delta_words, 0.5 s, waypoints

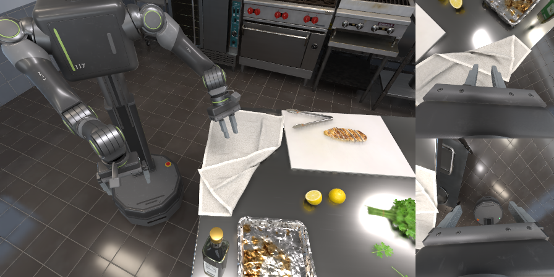R -258 640 395, 0 100 0, -94 0 -35, 110. L 79 629 611, 30 88 -38, -82 3 -57, 30. Camera 834, -1 73 68, 100 1 0

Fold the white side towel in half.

R left 2 near 1 tipaway 0 L right 138 down 71 away 116 tipaway 17 cw 27 tipleft 7
